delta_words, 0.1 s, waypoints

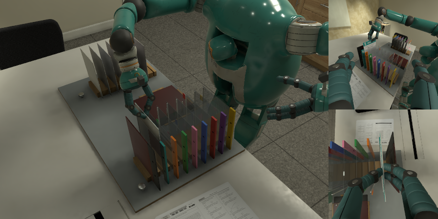R -70 668 721, 26 87 -41, -85 0 -52, 0, tips 0 -7 144, 12 6 146, -12 6 146. L 313 544 657, -87 27 40, 39 -9 91, 126, tips 0 75 145, 12 -74 147, -12 -74 147. Base. Camera 947, 0 67 74, 100 0 0

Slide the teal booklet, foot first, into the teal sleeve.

R right 2 down 28 away 1 tipaway 0t500498500i500502500m500502500 L down 1 near 1 tipaway 0 B500500500
